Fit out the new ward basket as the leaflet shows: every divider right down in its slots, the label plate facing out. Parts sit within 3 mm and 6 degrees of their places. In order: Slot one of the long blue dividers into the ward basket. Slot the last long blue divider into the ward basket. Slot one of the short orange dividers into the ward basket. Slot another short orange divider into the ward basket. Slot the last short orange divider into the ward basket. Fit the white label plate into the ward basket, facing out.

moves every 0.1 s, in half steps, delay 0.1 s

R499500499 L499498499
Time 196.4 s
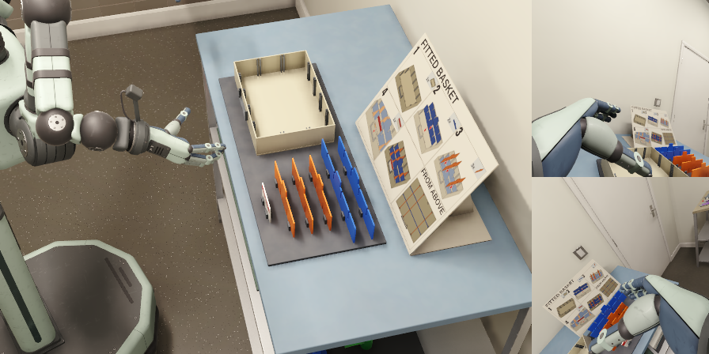C550 R471767508562527574566534432081t513490603i518589604m503590605r489590602e401718538 L457793656541528413413542473081t513510603i518411604m503411605r489410602e358763681

B500497498
B501488493
R499500496 B502476486
B503464479
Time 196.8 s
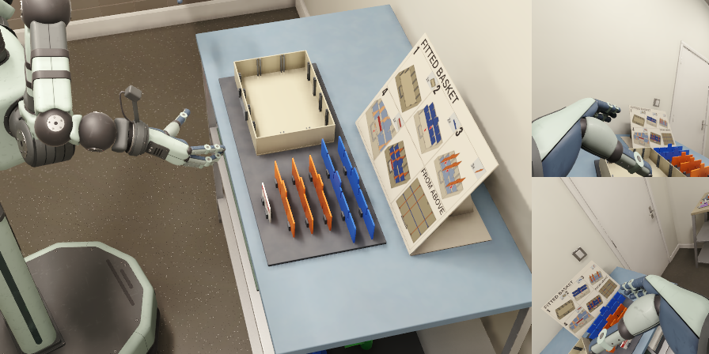C550 R471766505563527573565533431081t513490603i518589604m503590605r489590602e402718536 L459793653540527412413542474081t513510603i518411604m503411605r489410602e360763679

B503454473
B503446469
B503440465
B503437463
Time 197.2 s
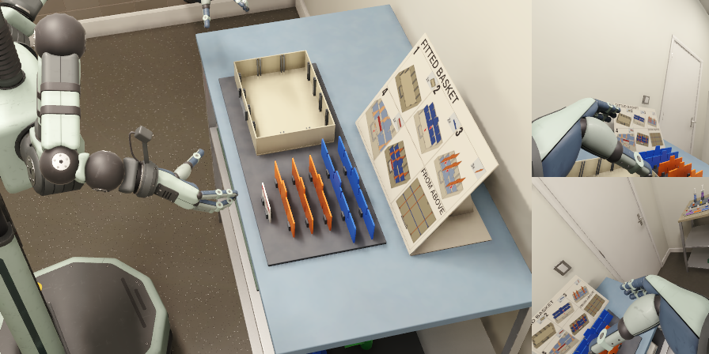C550 R478767476569527567558534426081t513490603i518589604m503590605r489590602e411718516 L479793624532528409411542481081t513510603i518411604m503411605r489410602e380763662

B503437463
B503438464
B504442466
B503448469
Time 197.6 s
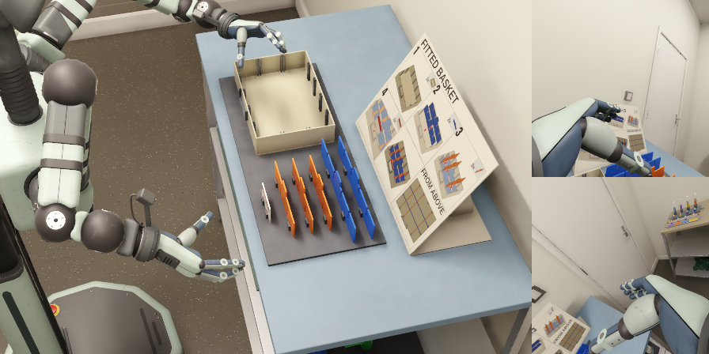C550 R482767439576527559550534420081t513490603i518589604m503590605r489590602e420718487 L499793586522528406410542491081t513510603i518411604m503411605r489410602e405763635

B503457474
B502467480
B502478487
B501490494
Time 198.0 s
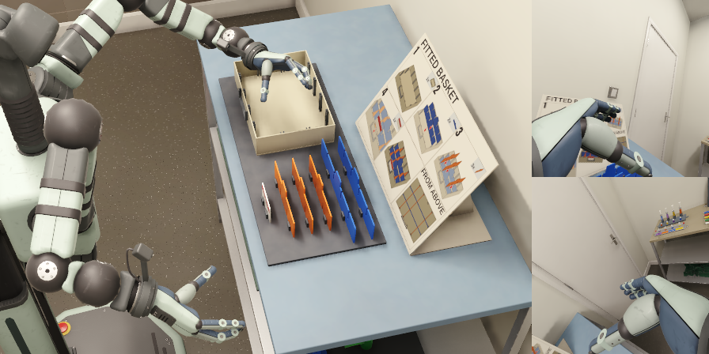C550 R483768414580527554544534417081t513490603i518589604m503590605r489590602e424718465 L511793560515528405409542498081t513510603i518411604m503411605r489410602e422763614

hold
hold
hold
hold
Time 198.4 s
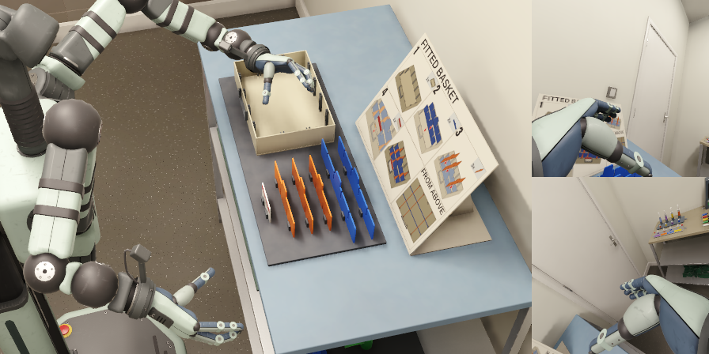C550 R483767414580527553544534417081t513490603i518589604m503590605r489590602e425718462 L511793560515528405409542498081t513510603i518411604m503411605r489410602e424763611

hold
hold
hold
hold
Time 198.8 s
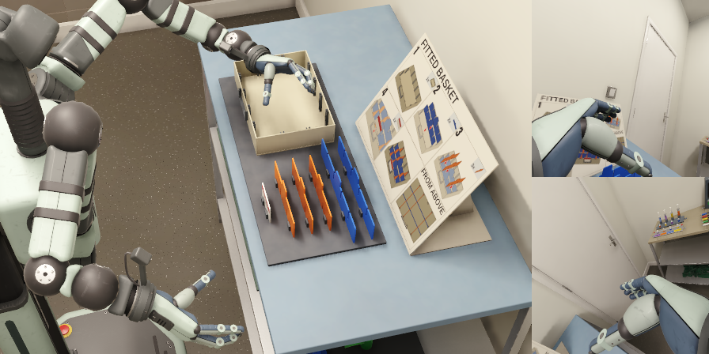C550 R483767413580527553544534417081t513490603i518589604m503590605r489590602e425718462 L511793559515528405409542498081t513510603i518411604m503411605r489410602e424763611

hold
L506506494506498503500t500499500i500501500m500501500r500501500
L516514488510496507500t500496501i500504501m500504500r500505500
L526520481514494509500t500493501i500507501m500508500r500508500
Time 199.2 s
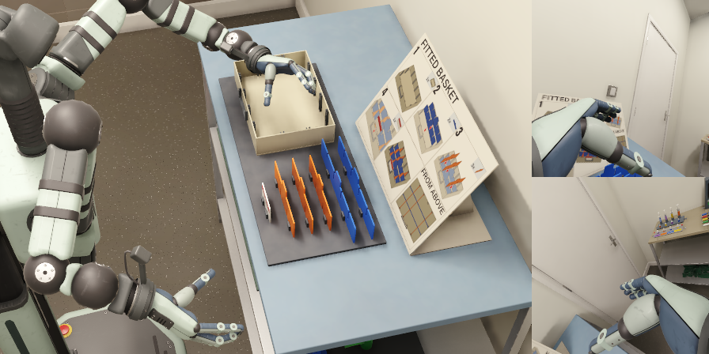C550 R483767414580527553544534417081t513490603i518589604m503590605r489590602e425718462 L512794558515530406409541498081t513509604i518412605m503411605r489411602e424762610

L532526481518492510500t500490501i500509501m500510500r500510500
L533526480520490512500t500489500i500510500m500511500r500510500
L535526478520490512500t500489500i500510500m500511500r500511500
L535528478521490513500t500489500i500511500m500511500r500511500
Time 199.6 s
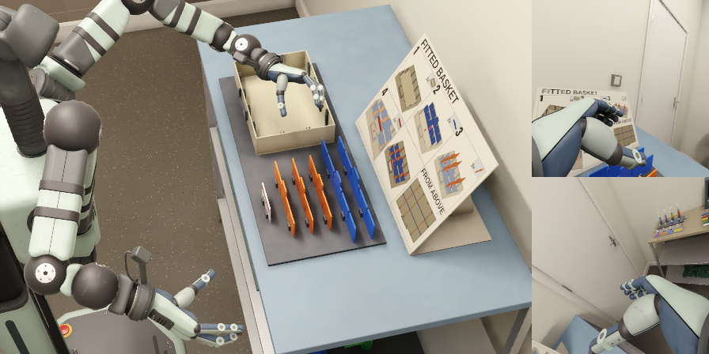C550 R483767414580527553544534417081t513490603i518589604m503590605r489590602e425718462 L520801554517543412406533498062t513498605i518424606m503423605r490423602e428759605

L533528480519490515500t500489500i500511500m500511500r500511500
L534528481518490513500t500489500i500511500m500511500r500511500
L536528480520490512500t500489500i500511500m500511500r500511500
L535528478520492512500t500490500i500506500m500505500r500505500
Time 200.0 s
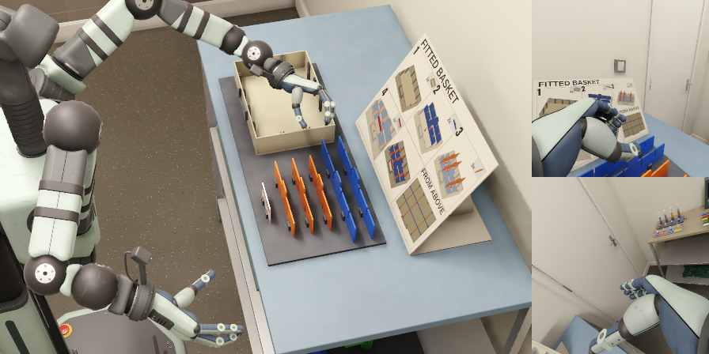C550 R483767413580527553544534417081t513490603i518589604m503590605r489590602e425718462 L528808550518557420403524495035t513485605i518437606m503437605r490437602e433756596

L535528478520492512500t500497500i500506500m500505500r500505500
L535532478518490513500t500497500m500504500r500504500
L536538480518490513500t500496499i500504499m500502499
L534542481515494510500t501486496i500509497m500504498
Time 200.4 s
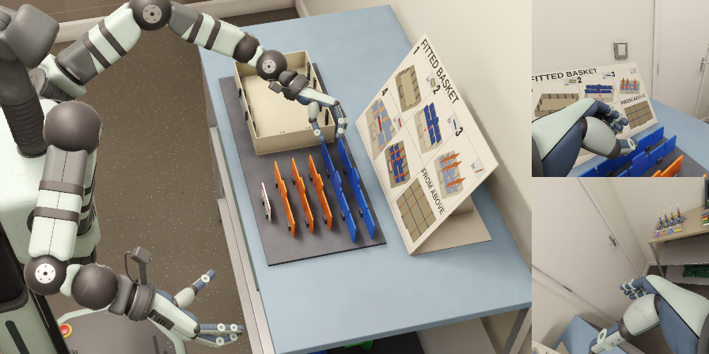C550 R483767413580527553544534417081t513490603i518589604m503590605r489590602e425718462 L536815546517570430402515491022t513478605i518444606m503444605r490444602e439756587

L532544481511496506500t500500499i500501500m500501500
L527544485508496503500t500495499i500503500m500502500
L523542486t499506502i500496501m500499501
L516538490503498500500
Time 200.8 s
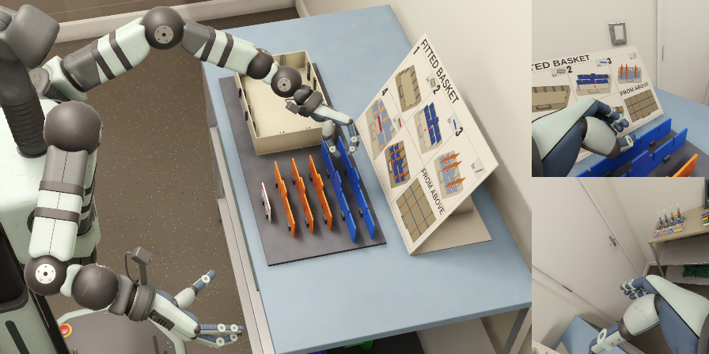C550 R483767413580527553544534417081t513490603i518589604m503590605r489590602e425718462 L543825542516576436401512490013t513472603i518449605m503446605r490445602e445762579

L510530493
L506516497500500500500
hold
hold
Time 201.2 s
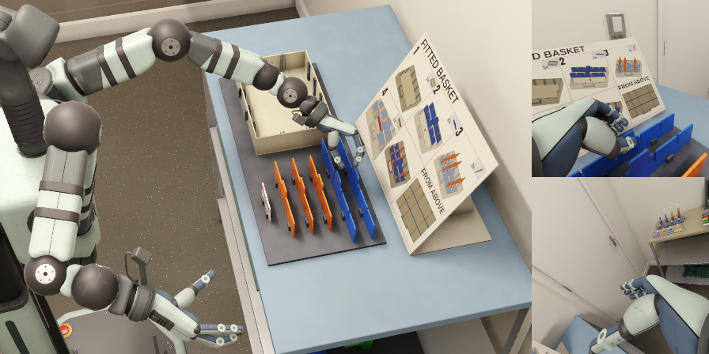C550 R483767413580527553544534417081t513490603i518589604m503590605r489590602e425718462 L545831541515576437401511489019t512476604i518445605m503445605r490445602e449768576

hold
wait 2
L496496501
hold
L496496501
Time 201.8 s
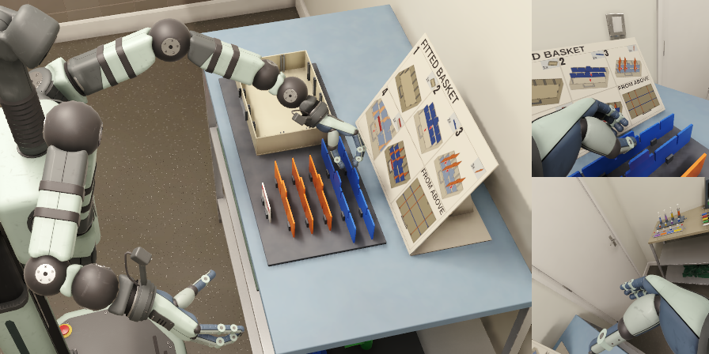C550 R483767413580527553544534417081t513490603i518589604m503590605r489590602e425718462 L545830541516576437401511489019t512476605i518445605m503445605r490445602e449768576

hold
hold
L501504504
L506510506
L511522506500498500500
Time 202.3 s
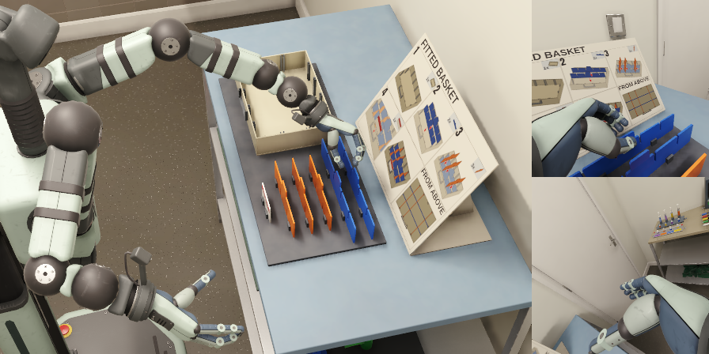C550 R483767413580527553544534417081t513490603i518589604m503590605r489590602e425718462 L545830541516576437401511489019t512476605i518445605m503445605r490445602e449769576

L515528505
L511532500
L504530496t500498500i500501500m500501500r500502500
L500524494t500494500i500504500m500505500r500505500
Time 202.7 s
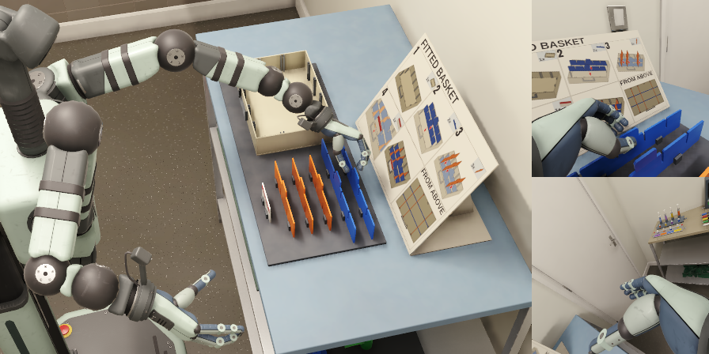C550 R483767413580527553544534417081t513490603i518589604m503590605r489590602e425718462 L548836542516576437401511488019t512476605i518445605m503445605r490445602e451776576

L499516496r500505500
Lt500495500i500504500m500505500r500505500
L497500500t500495500i500504500m500505500r500505500
Lt500495500i500504500m500505500r500505500
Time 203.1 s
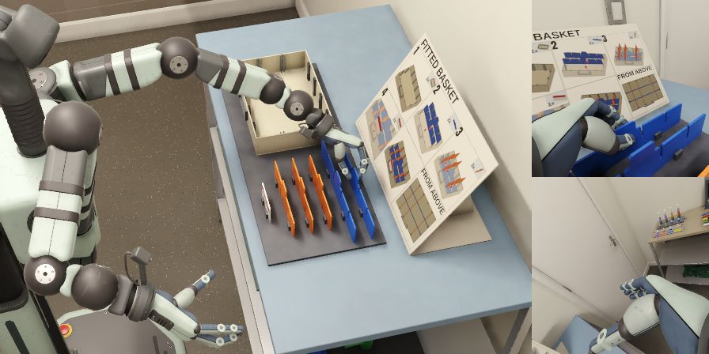C550 R483767413580527553544534417081t513490603i518589604m503590605r489590602e425718462 L549841541516576437401511488009t512471605i518449605m503450605r490450602e452779575

Lt500495500i500504500m500505500r500505500
Lt500495500i500505500m500505500r500505500
Lt500499500i500503500m500501500
Lt501494498i500502499m500501499r500503500
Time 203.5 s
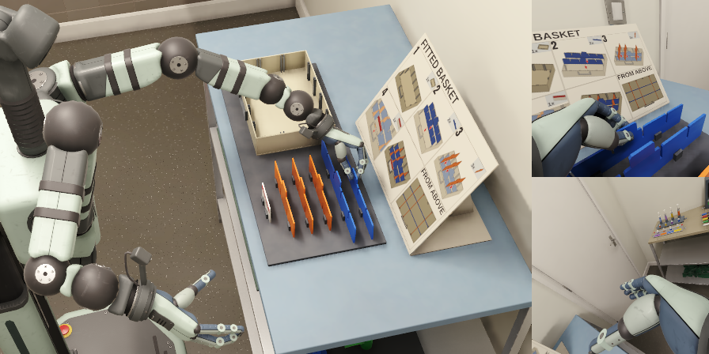C550 R483767413580527553544534417081t513490603i518589604m503590605r489590602e425718462 L549840541516576437401511488000t512467605i518453606m503455606r489456603e452779575

Lt501492496r500502499
Lt501490497i500503499m500503499
L501498501i500505499r500503499
L503494503r501502499
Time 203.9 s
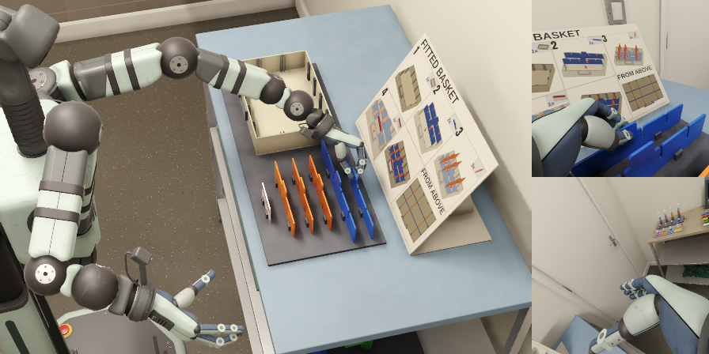C550 R483767413580527553544534417081t513490603i518589604m503590605r489590602e425718462 L549841541516576437401511488000t513466604i518453605m503455605r489457603e452779575

L501482501i499505498r501502499
L499462501
L497434500
L494412503
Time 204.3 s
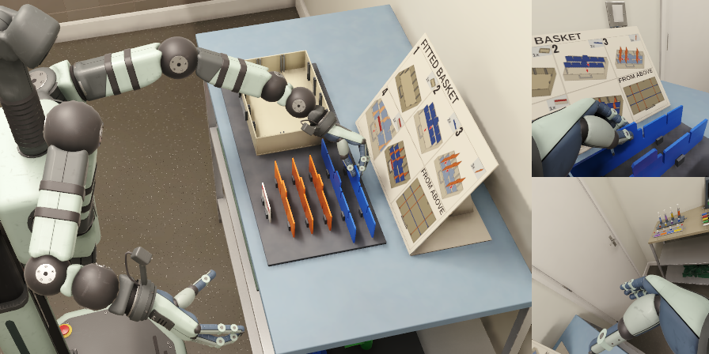C550 R483767413580527553544534417081t513490603i518589604m503590605r489590602e425718462 L550837541516576437401511488000t513466605i518454606m503455606r490457602e451778574

L488408517
L479418536
L469450566499500499500
L457480591496502498500
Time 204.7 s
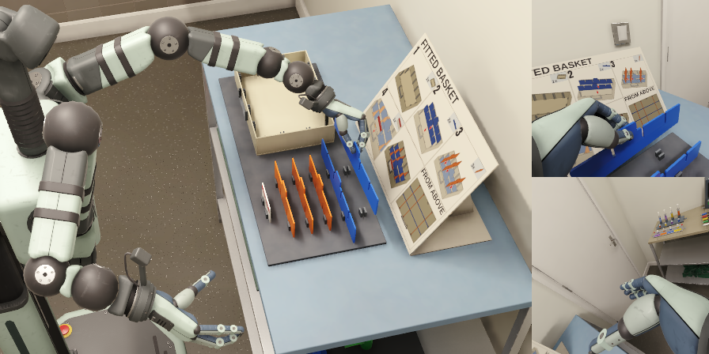C550 R483767413580527553544534417081t513490603i518589604m503590605r489590602e425718462 L548819544516576437401511488000t513466605i517453606m503456606r490458602e447765577

L451494602
L451496602497502500500t500492497r499500500
L452494598496502498500
L452496598
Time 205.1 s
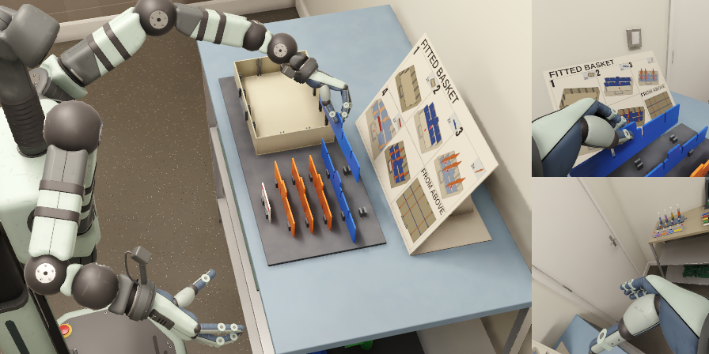C550 R483767414580527553544534417081t513490603i518589604m503590605r489590602e425718462 L539816565516575435401512489000t513466605i517453606m503456606r489458602e440761590

L451496599497502500500
L451494599497502500500
L454496599
L452496598497502497500
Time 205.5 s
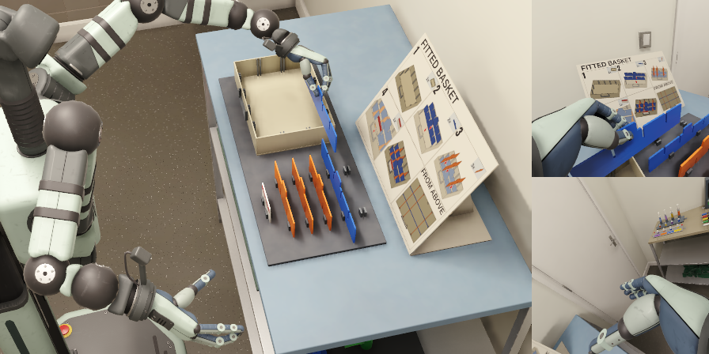C550 R483767413580527553544534417081t513490603i518589604m503590605r489590602e425718462 L529816587516573433401512490000t513466605i517454606m503456606r489457602e432762603

L454496596
L455498592497502500500
L464504570
L476512545
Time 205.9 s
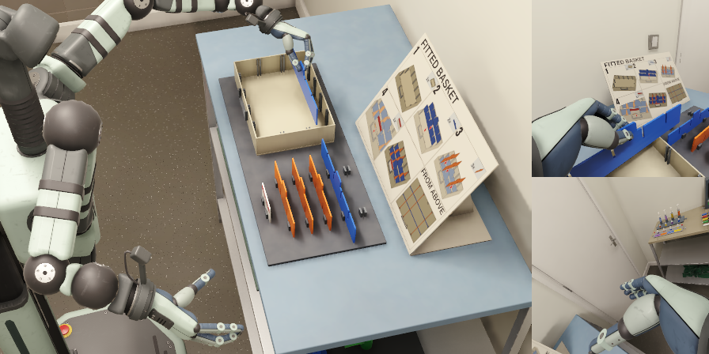C550 R483767414580527553544534417081t513490603i518589604m503590605r489590602e425718462 L520815608516571432401513491000t513466605i517454606m503456606r489457602e425769613

L488510520499500499500
L497508503
hold
Lt499492497m500503498r501501500
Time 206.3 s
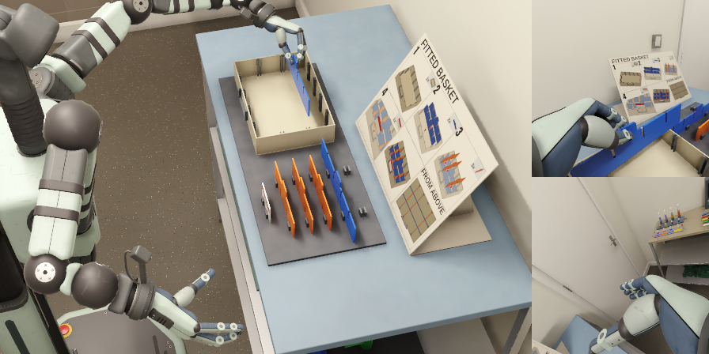C550 R483767414580527553544534417081t513490603i518589604m503590605r489590602e425718462 L517818614516571431401513491000t513466605i517454606m503456606r489457602e424774615

hold
hold
hold
L497498497
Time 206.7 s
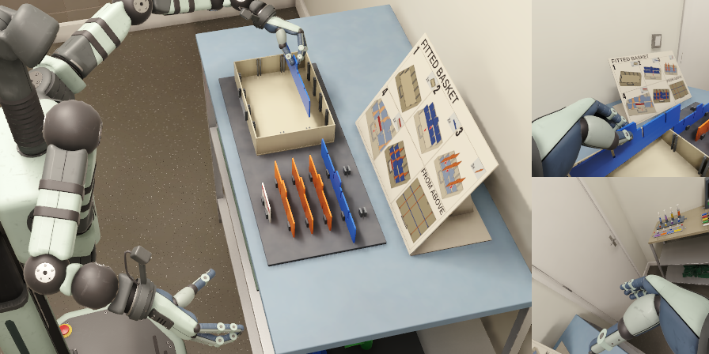C550 R483767414580527553544534417081t513490603i518589604m503590605r489590602e425718462 L517818614516571431401513491000t512466605i517454605m503456605r489458603e424774615

L497498494
hold
hold
hold
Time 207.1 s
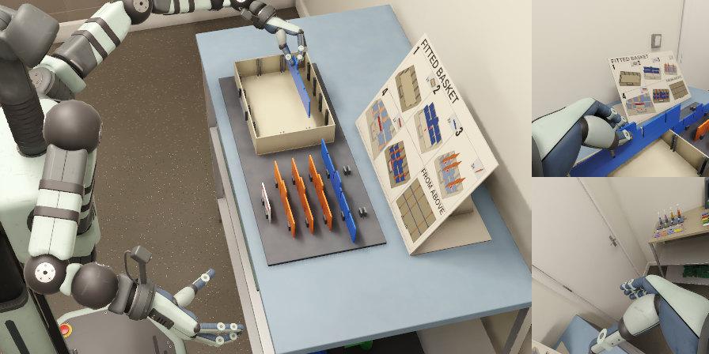C550 R483767414580527553544534417081t513490603i518589604m503590605r489590602e425718462 L517818614516571431401513491000t512466605i517454605m503456605r489458603e424774615

L497512500
L496524501
L496532501
L499528501500500497500
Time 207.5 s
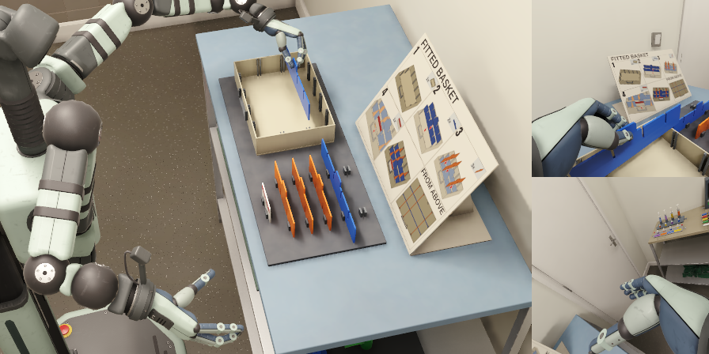C550 R483767414580527553544534417081t513490603i518589604m503590605r489590602e425718462 L517821614516571431401513491000t512466605i517454605m503456605r489458603e424776615

L496518504
L494508506503500500500
L497510497508500503500
L500516489514500503500
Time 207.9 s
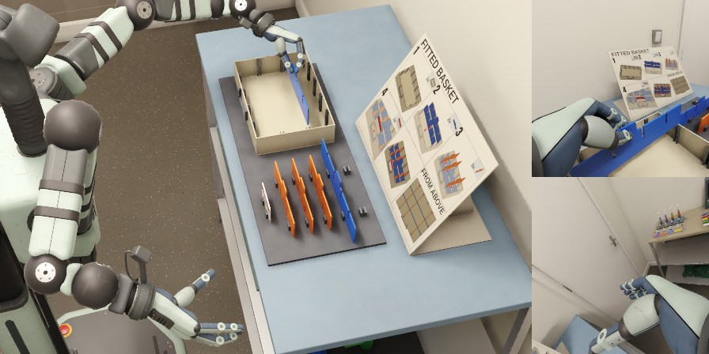C550 R483767414580527553544534417081t513490603i518589604m503590605r489590602e425718462 L517825615516571431401514491000t512466605i517454605m503456605r489458603e424779616

L499512490511500503500
hold
hold
hold
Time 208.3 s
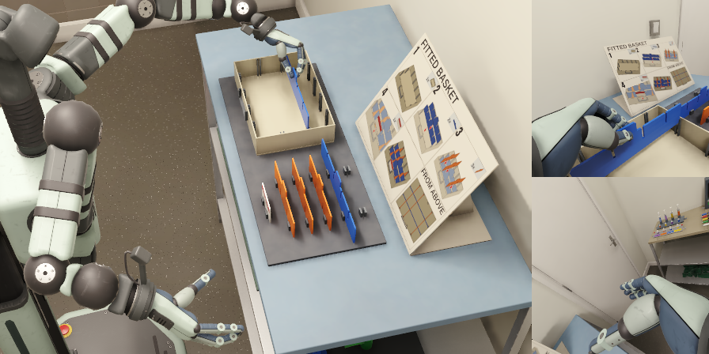C550 R483767414580527553544534417081t513490603i518589604m503590605r489590602e425718462 L517828614515576437401512492000t512466605i517454605m503456605r489458603e426776614

L499506499
L499518499
L497530497
L497536497
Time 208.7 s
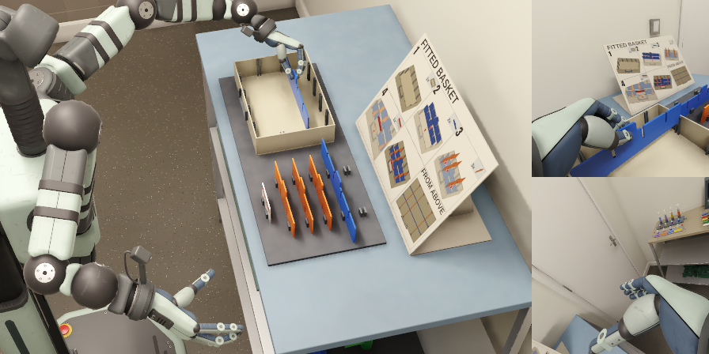C550 R483767414580527553544534417081t513490603i518589604m503590605r489590602e425718462 L517830614515576437401512492000t512466605i517454605m503456605r489458603e426777614

L497534497501500499500
L499526499
L499518499
L496514498t500494499i500504499m501502500
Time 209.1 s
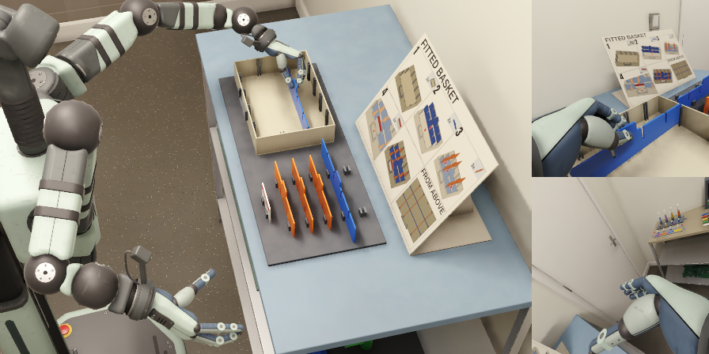C550 R483767414580527553544534417081t513490603i518589604m503590605r489590602e425718462 L517838614515576437401513492000t512466605i517454605m503456605r489458603e427782614

Lt500498500i500501500m500501500
Lt500500499i500499500m500500499r500499500
L499498499t500501499m500499499
Li500499500r500498500
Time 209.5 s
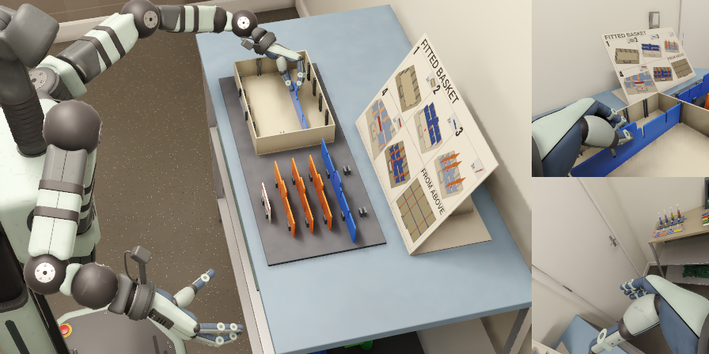C550 R483767414580527553544534417081t513490603i518589604m503590605r489590602e425718462 L517839614515576437401513492000t512467605i517453606m503455606r489457603e427783614

Lt500501500i500499500m500498500
Lt500503500i500497500m500497500r500497500
Lt500507500i500494499m500493500r500492500
Lt500508500i500493500m500492500r500492499
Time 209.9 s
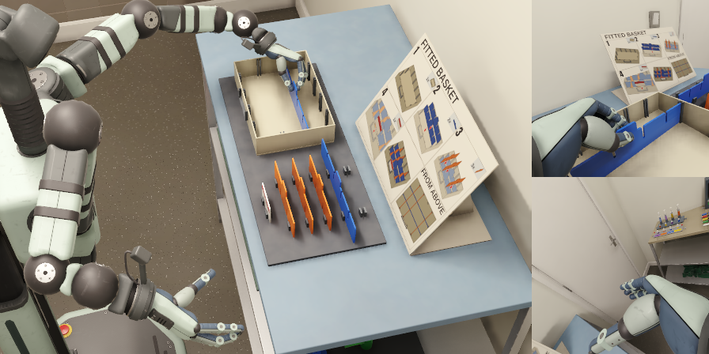C550 R483767414580527553544534417081t513490603i518589604m503590605r489590602e425718462 L517839614515576437401513492004t513469605i517451606m503453605r489455603e427784614

Li500495500r500492500
Lr500495500
L497488497
L497474497
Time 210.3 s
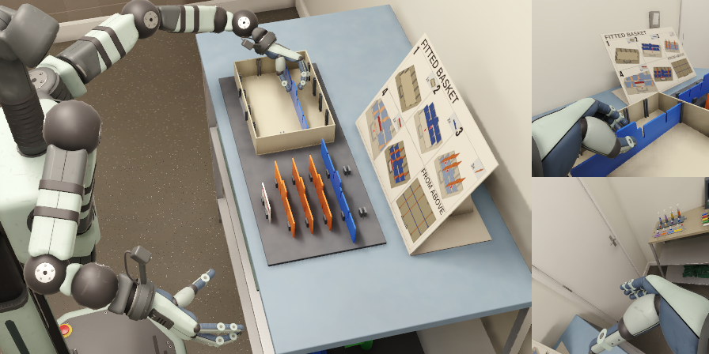C550 R483767414580527553544534417081t513490603i518589604m503590605r489590602e425718462 L517839614515576437401513492019t512476605i517445605m503445605r489446602e427784614

L500456489
L504438472
L513442444500498500500
L522466416
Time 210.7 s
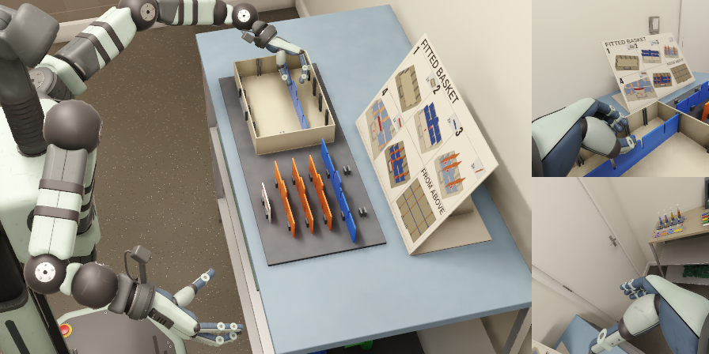C550 R483767414580527553544534417081t513490603i518589604m503590605r489590602e425718462 L518831612515576437401513492019t513477605i517445605m503445605r489445602e426776614

L528488399
L532496395
L531498396501498501500
L530496395
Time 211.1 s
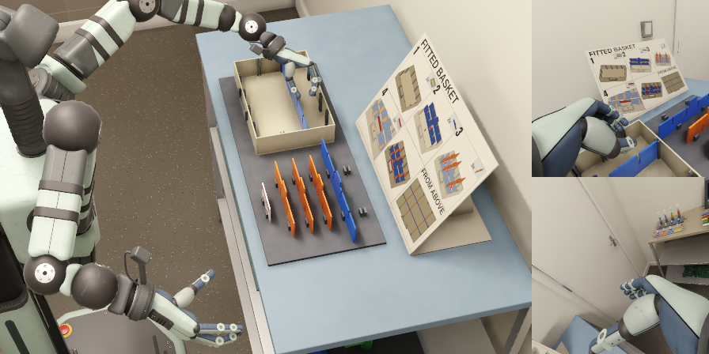C550 R483767413580527553544534417081t513490603i518589604m503590605r489590602e425718462 L524827592516576437401513491019t513477605i517445605m503445605r489445602e431765606

L528496393500498500500
L530496395500498500500
L529496397
L529496397500498500500
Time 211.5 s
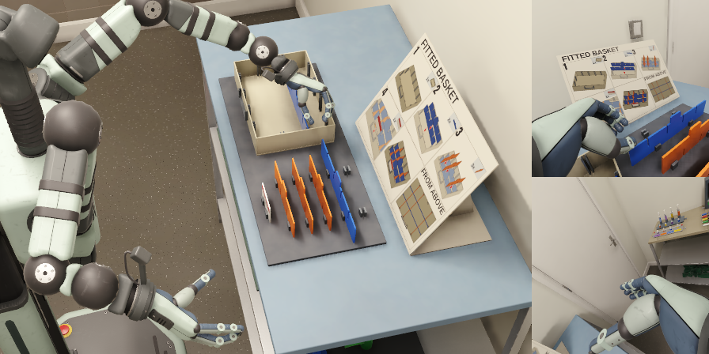C550 R483767413580527553544534417081t513490603i518589604m503590605r489590602e425718462 L531826569516576438401512489019t513477605i517445605m503445605r489445602e437760594

L528504402
L526516409501498501500
L520522428
L513522452
